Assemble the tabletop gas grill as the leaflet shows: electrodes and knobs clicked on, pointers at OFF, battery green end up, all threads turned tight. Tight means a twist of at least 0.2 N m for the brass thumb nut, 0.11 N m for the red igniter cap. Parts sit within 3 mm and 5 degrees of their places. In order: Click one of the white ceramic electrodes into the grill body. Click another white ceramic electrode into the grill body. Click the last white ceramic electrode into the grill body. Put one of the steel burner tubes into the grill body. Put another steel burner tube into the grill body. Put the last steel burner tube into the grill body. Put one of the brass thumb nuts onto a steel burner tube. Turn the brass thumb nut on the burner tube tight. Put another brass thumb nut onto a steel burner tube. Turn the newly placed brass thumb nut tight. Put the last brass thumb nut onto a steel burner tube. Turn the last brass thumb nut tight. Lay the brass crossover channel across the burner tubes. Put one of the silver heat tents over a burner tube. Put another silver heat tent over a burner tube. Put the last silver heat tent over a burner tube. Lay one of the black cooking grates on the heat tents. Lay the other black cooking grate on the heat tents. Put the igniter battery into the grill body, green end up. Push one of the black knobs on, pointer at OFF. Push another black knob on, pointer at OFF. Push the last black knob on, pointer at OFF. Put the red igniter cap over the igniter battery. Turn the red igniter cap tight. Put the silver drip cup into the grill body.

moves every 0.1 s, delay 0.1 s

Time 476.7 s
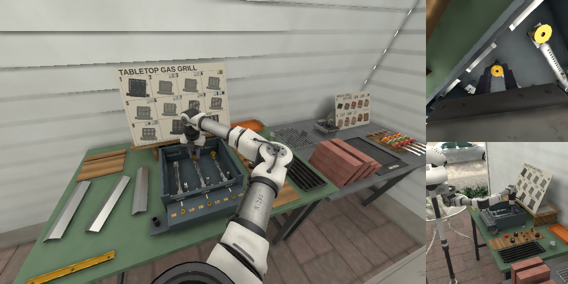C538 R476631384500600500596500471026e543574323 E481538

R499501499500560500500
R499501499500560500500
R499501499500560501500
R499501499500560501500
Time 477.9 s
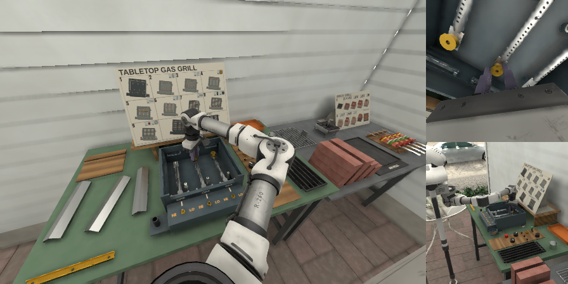C538 R476631383500600499459499409026e543570323 E481538

hold
hold
R500500500500498500500
R500500500500490500500e501505500
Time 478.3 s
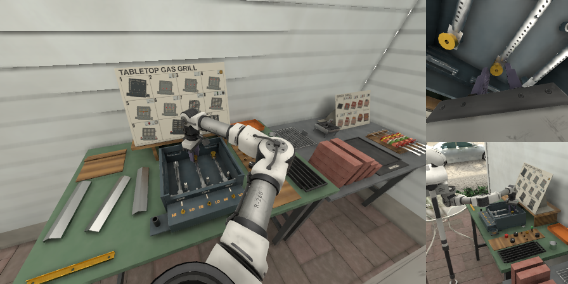C538 R476631383500600499459499409036e543570323 E481538

R500500500500479500500
R500500500500462500500
R500500500500448500500
R500500500500441500500
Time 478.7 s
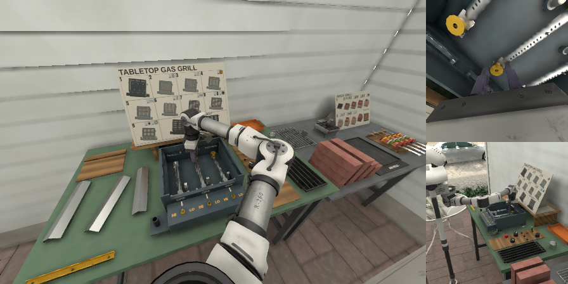C538 R476631383500600499498499400036e543571323 E481538

R500500500500440500500
R500500500500440500500
R500500500500440500500
R500500500500439500500
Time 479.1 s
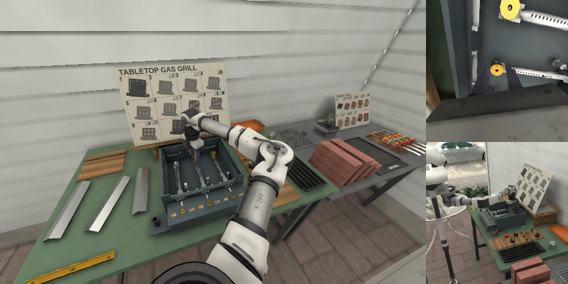C538 R476631383500600500575500434036e543573323 E481538

R500500500500439500500e500507501
R500500500500440500500
R500500500500440500500
R500500500500440500500
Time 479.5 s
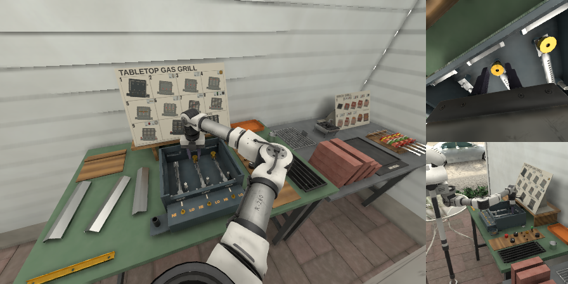C538 R476631383500600500599501515036e544575323 E481538

R500500500500440500500
R500501500500440500500
R500500500500439500500
R500500500500439500500
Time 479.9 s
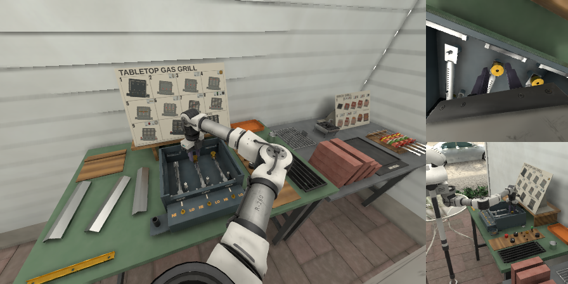C538 R476631383500600499552501585036e544576323 E481538

R500500500500440500500e499504501
R500500500500440500500
R500500500500440500500
R500500500500440500500
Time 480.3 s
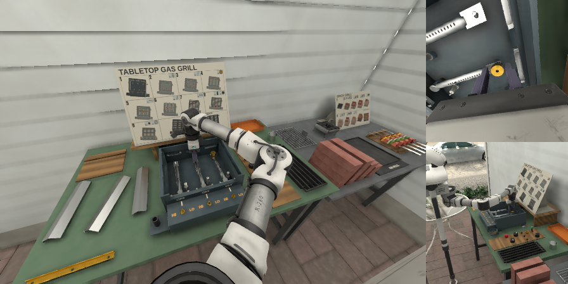C538 R476630383499600499468500595036e544577323 E481538

R500500500500442500500
R500500501500454500500
R500500500500469500464
R500500500500484500500
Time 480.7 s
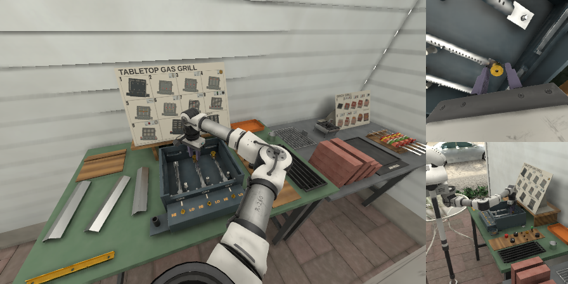C538 R476631383499600499413500549036e544577323 E481538

hold
hold
hold
hold
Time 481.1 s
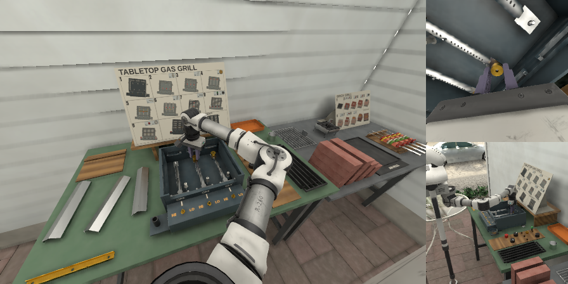C538 R476631383499600499409500541026e544577323 E481538

R500500500500501500500
R500500500500510500500
R500500500500521500500
R500500500500538500500e499502501
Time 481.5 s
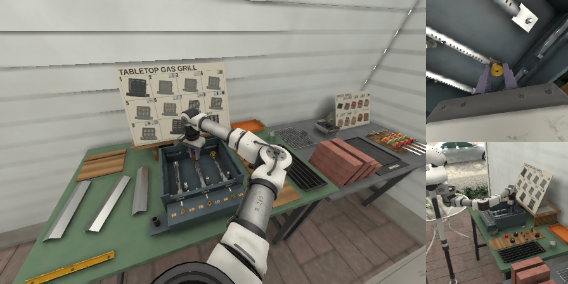C538 R476631383499600499413500550026e544577323 E481538

R500500500500553500500
R500500500500560500500
R500500500500561500500
R500500500500561500500
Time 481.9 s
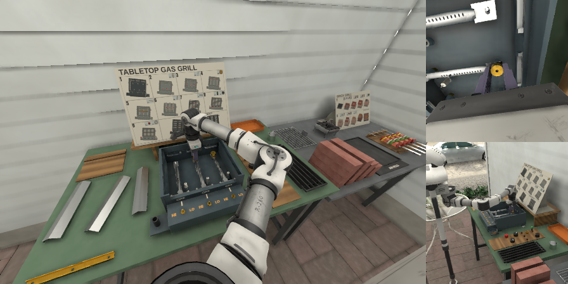C538 R476631383499600499470500595026e544577323 E481538

R500500500500561500500
R500500500500561500500
R500500500500561500500e500500500
R500500499500562500500
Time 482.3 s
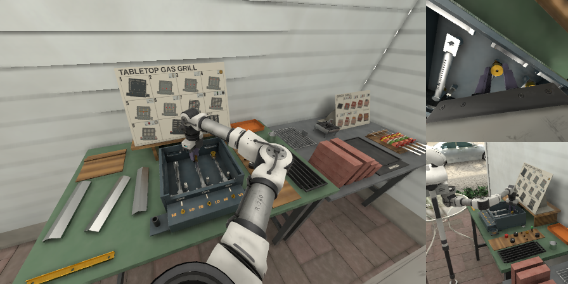C538 R476631383500600500555501584026e544576323 E481538

R500500499500562500500
R500500499500561500500
R500500499500561500500
R500500499500561500500
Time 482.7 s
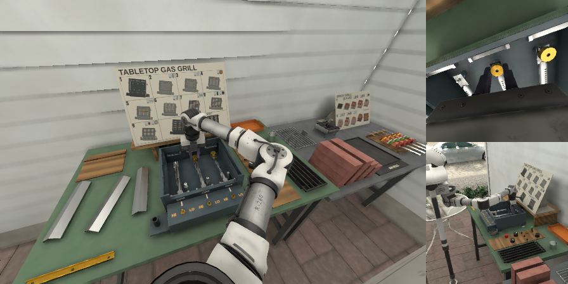C538 R476631383500600500599500510026e544575323 E481538

R500500499500561500500
R499500499500561500500
R499500499500559500500e500499500
R499500499500547500500
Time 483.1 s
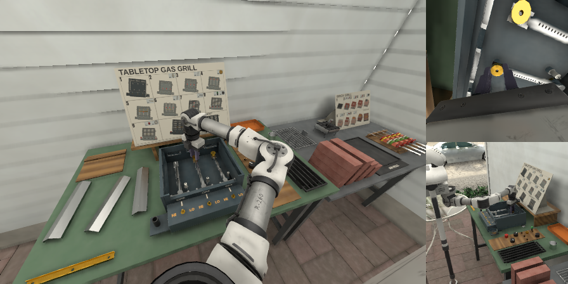C538 R476631383500600500571500430026e543573323 E481538

R500500500500532500500
R500500500500516500500
R500500500500506500500
hold
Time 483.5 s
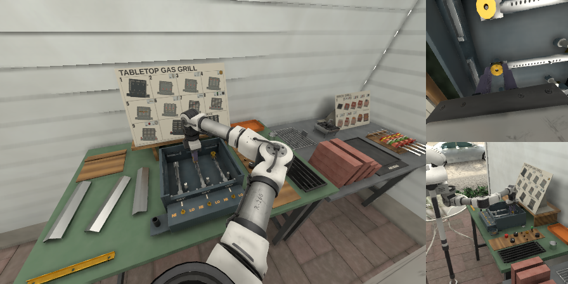C538 R476631383500600500540500408024e543573323 E481538

hold
R501500500500501500512
hold
hold
R500500500
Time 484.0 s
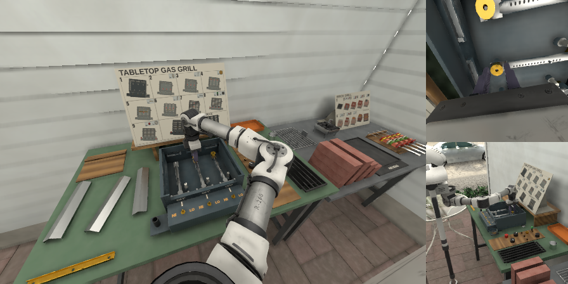C538 R476631383500600500539500408036e543573323 E481538

hold
hold
R500490500
R503479501500499500500
R513467505500495500500
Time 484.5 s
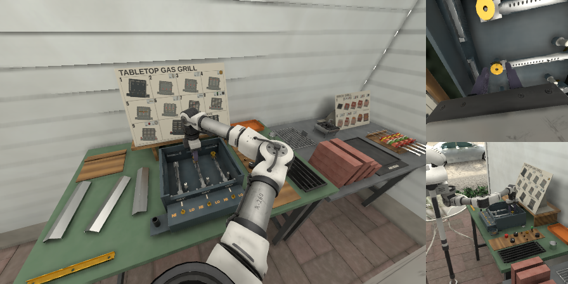C538 R476629383500600499539500408036e543573323 E481538

R526462509500489500506
R541466514500478500500
R552473517500468500500
R558482520500463500500
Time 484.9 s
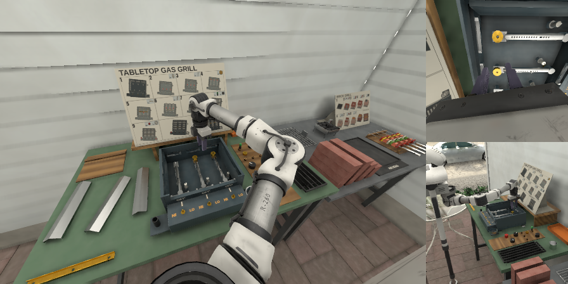C538 R489615388500600500559500419036e546566320 E481538

R560488521500461500500
R562494521500460499500
R562499520500459499500
R561506520500459499500
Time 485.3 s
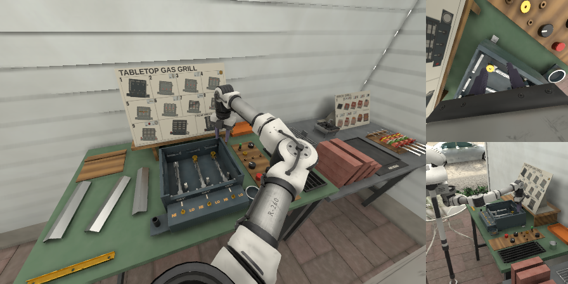C538 R514610397499600500593500463042e551566316 E481538

R559513520500459499500
R554525519500460499500
R547537516500461500500
R535546512500468500500
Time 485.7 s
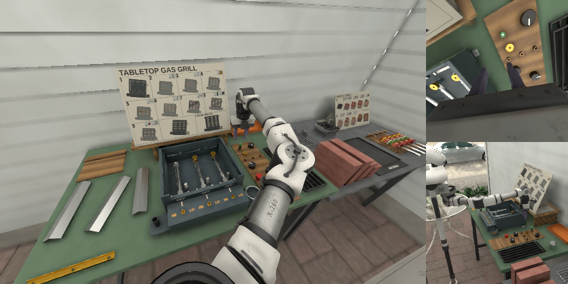C538 R538617405500600499598501520042e552569317 E481538

R522550508500476499500
R510543505501486499500
R504531502501494499500
R501515501
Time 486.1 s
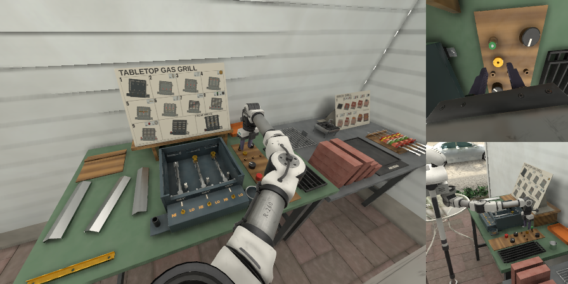C538 R546636408500600500588500548042e551579318 E481538

R500505500
hold
hold
R500507500
R501514499500499501500
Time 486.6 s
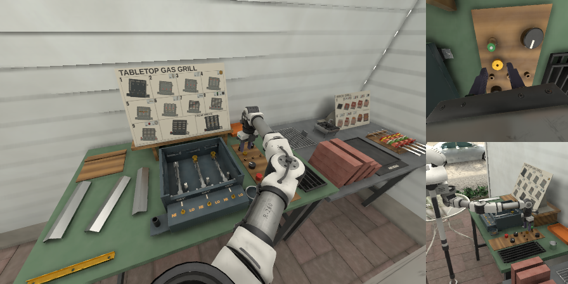C538 R546638408500600500588500548042e551581318 E481538

R501518499
R501517499500500500500
R500510500
R500503500
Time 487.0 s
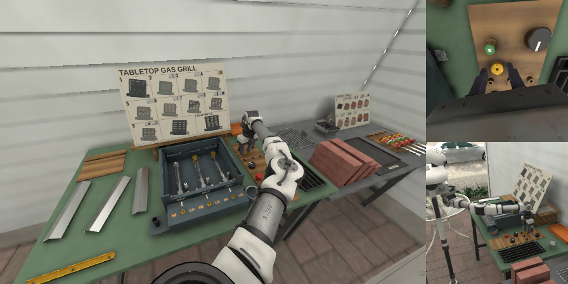C538 R546645408500600500587500549042e552584318 E481538

hold
R500500500500500500460
R500500500500500500460
R500500500500500500460
R500500500
R500500500500500500465
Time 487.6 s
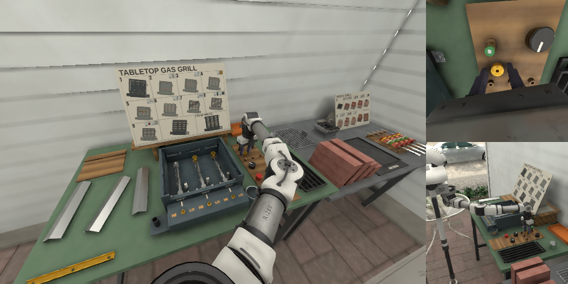C538 R547645408500600500587500549035e552584318 E481538

hold
hold
hold
R500491500
R499480500500499500500
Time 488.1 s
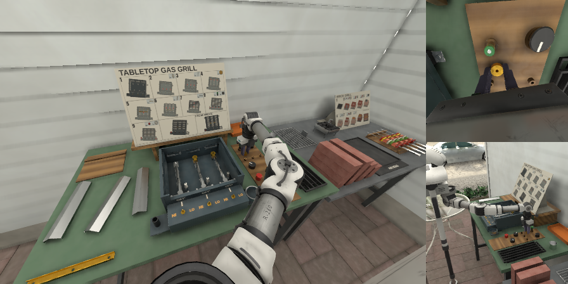C538 R547645408500600500587500549026e552584318 E481538

R498465500500495500500
R495455498500488500500
R488449496500475500500
R483450494499465500500e498479500
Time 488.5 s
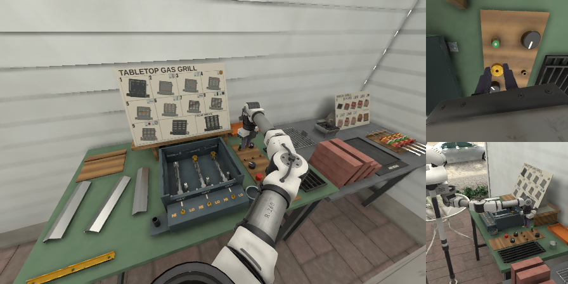C538 R545630408500600500581500559026e552578317 E481538

R476457492499458500500
R471466491499456500500
R467474489499455500500
R463481488499455500500
